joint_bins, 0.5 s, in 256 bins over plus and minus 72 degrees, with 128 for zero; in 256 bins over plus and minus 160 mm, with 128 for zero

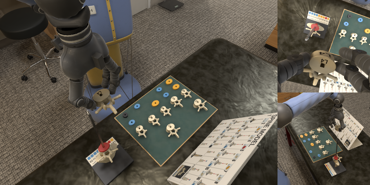R joints 142 25 -128 94 -73 45 29, 773 -165 1151, 2 5 -100, -53 85 3, 47, tips 0 -35 177, 15 37 178, -15 30 179. Torso joints 522. Base. Camera 1097 -185 1551, -56 23 -79, 41 91 -3

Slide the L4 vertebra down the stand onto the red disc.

130 133 122 132 131 126 125 53 128 128 128 128 128 128 128 128 128 128 128 128 128
